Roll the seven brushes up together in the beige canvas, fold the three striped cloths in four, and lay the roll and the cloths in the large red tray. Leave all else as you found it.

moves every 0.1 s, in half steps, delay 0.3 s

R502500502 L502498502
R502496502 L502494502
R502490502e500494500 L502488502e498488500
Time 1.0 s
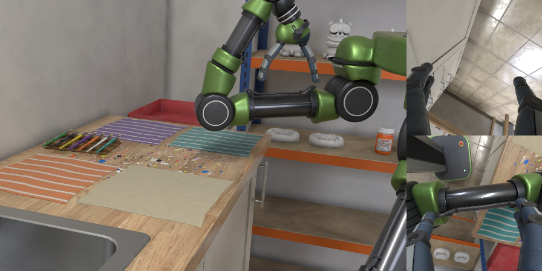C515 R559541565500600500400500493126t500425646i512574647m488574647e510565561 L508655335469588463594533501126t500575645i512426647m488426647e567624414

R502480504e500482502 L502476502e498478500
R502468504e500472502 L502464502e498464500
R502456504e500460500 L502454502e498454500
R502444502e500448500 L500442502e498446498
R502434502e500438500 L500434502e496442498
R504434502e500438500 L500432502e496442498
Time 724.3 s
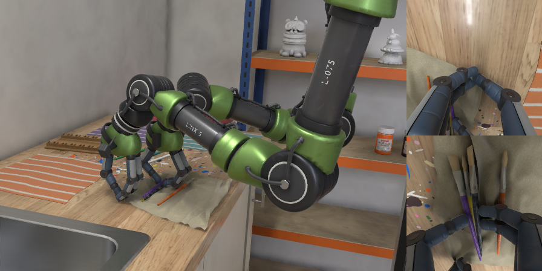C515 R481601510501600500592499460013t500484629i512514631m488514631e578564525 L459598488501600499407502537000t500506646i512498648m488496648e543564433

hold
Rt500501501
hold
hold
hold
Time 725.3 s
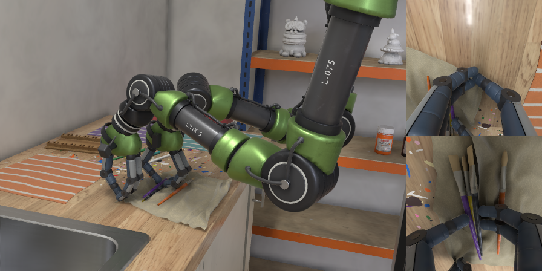C515 R481601510501600500592499460013t500485630i512514631m488515631e578564525 L459598488501600499407502537000t500506646i512498648m488496648e543564433

hold
hold
hold
Rt500498500i500502500m500502500
Rt500491500i500509500m500508500
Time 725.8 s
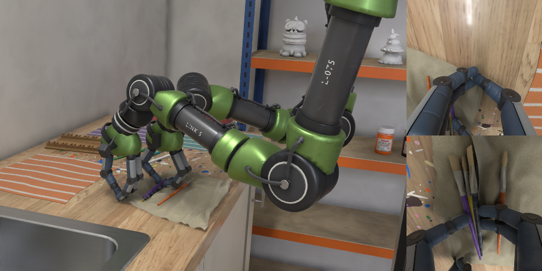C515 R481601510501600500592499460013t500485630i512514631m488515631e578564525 L459598488501600499407502537000t500506646i512498648m488496648e543564433

Rt500490500i500510500
Rt500494500i500507500
Ri500502500
hold
hold
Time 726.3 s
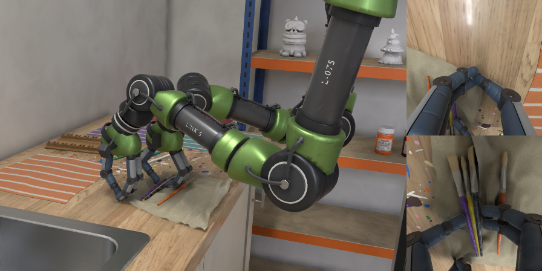C515 R481601510501600500592499460025t500478629i512521631m488520631e578564525 L459598488501600499407502537000t500506646i512498648m488496648e543564433

hold
R502488500
R502476502500500502500
R501460510500502502500
R501452518
R501462518500502502500
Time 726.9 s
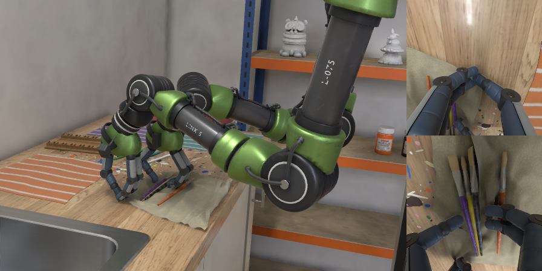C515 R481600510501600500592499460030t500476629i512523631m488522631e578564525 L459598488501600499407502537000t500506646i512498648m488496648e543564433

hold
hold
hold
hold
R502490530500504500500t500504500i500496500m500495500
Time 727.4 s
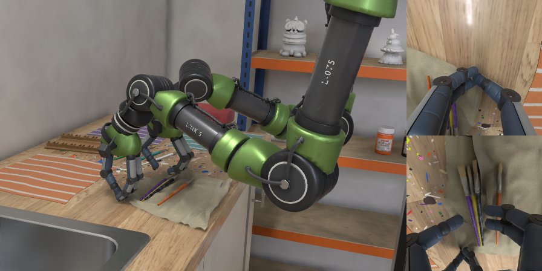C515 R481594513500600500591500459030t500476629i512523631m488522631e577564525 L459598488501600499407502537000t500506646i512498648m488496648e543564433

R502482562500506500500t500505500i500495500
R504480586500508500500i500495500m500495500
R504484596500508500500t500501499i500499499m500499499
R505488598500508500500t500503499i500498499m500497499
R503490600502508500500t500501500i500499500m500499500
R501494600502508500500t500502499i500498499m500498499
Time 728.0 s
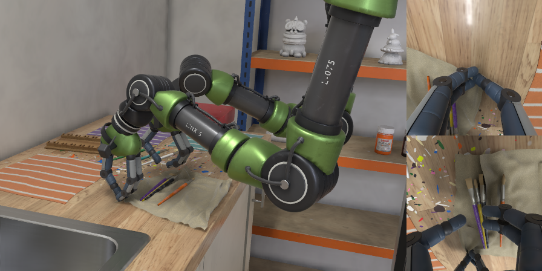C515 R481592521500600500590500456021t500480629i512519631m488518631e577564526 L459598488501600499407502537000t500506646i512498648m488496648e543564433

R499498600502508500500t500502500i500498500
R499504598500510500500t500500501i500500501m500501500
R497508598500510500500i500500501m500501501
R496512596502510500500
R496516590502510502500
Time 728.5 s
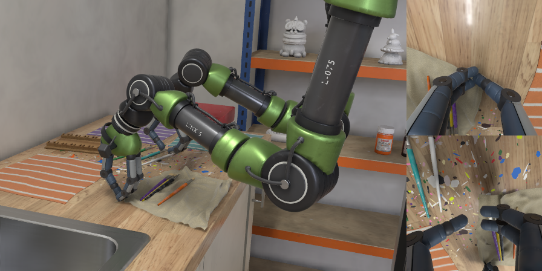C515 R481590541500600500587500451017t500482628i512517630m488516630e577564529 L459598488501600499407502537000t500506646i512498648m488496648e543564433

R497524576502510502500
R498528558
R501526538500504500500
R501520520
R503512510
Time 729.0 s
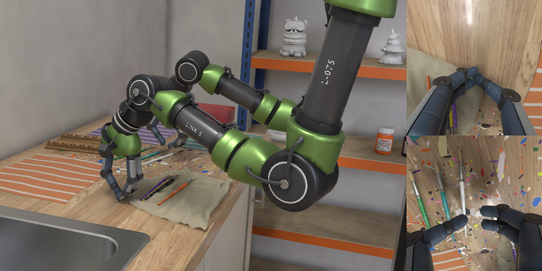C515 R479593561500600499584500445018t500482629i512517631m488517631e574564532 L459598488501600499407502537000t500506646i512498648m488496648e543564433

hold
R502502500
hold
hold
hold
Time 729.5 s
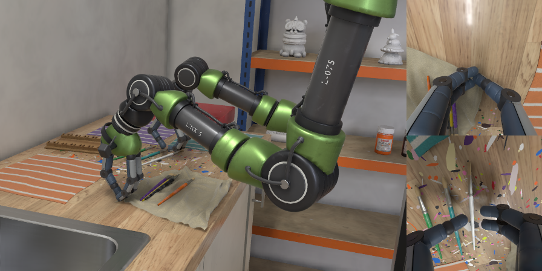C515 R479597566500600499583500444018t500482630i512517631m488517631e574564533 L459598488501600499407502537000t500506646i512498648m488496648e543564433

R502502502500504500500
R502508506500506498500
R503514508500508498500
R501516508500508496500
R500518504500506498500
R500518502
R502516500500502500500
